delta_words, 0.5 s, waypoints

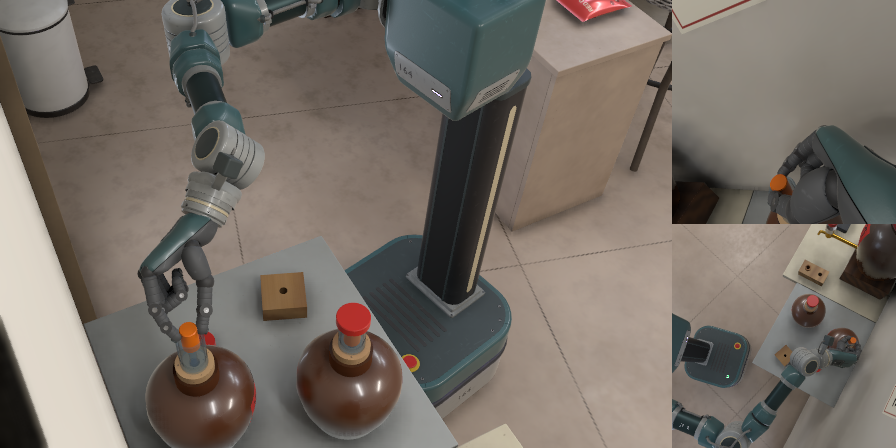R -158 814 550, 28 60 -75, -93 -1 -36, 7, tips 15 32 124, 15 63 125, 7 45 62, -10 43 56, -22 41 51. Base. Camera 1059, 2 75 66, 100 -3 0

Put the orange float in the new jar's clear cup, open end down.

R right 0 open 6t500495500i500503500m500500500r500500500l501499501 B500500500
